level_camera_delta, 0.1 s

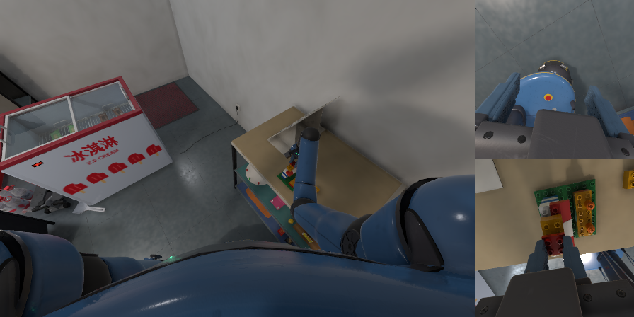R 312 743 455, 0 100 0, 59 0 -81, 25. L -460 1080 -31, 0 100 0, 6 0 100, 94. Base. Camera 1732, 0 84 54, 100 0 0

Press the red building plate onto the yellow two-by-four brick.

R500505499500500500489 L500500500 B500500500
